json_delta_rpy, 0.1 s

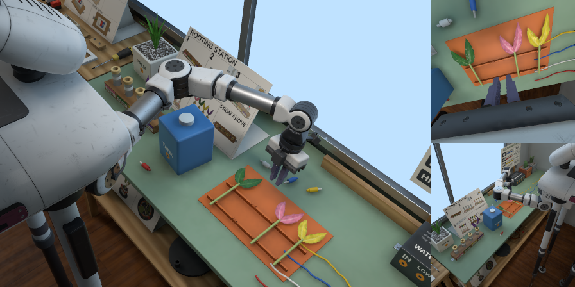R 689 -200 176, -20 1 -98, -3 -100 0, 14. Base. Camera -20 -645 1156, 49 48 -72, 75 -66 6

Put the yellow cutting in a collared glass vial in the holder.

{"arm": {"position": {"x": 1.0, "y": -24.4, "z": -12.6}, "rotation": {"roll": 0.2, "pitch": 4.4, "yaw": 0.4}}}
